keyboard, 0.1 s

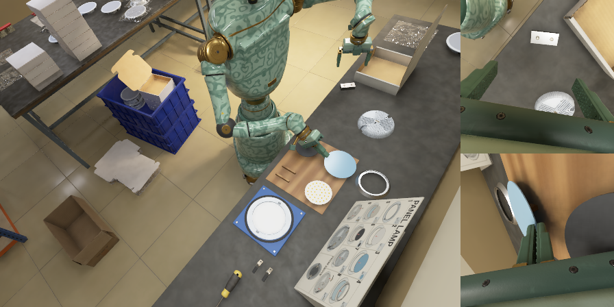R 250 1054 641, 63 55 -54, -42 83 35, 2. L 424 904 1033, 1 100 -1, 99 -1 -15, 110. Base. Camera 1087, -14 83 54, 99 17 0

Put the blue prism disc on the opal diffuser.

R> d2 r13 s1 k1 l2 x2
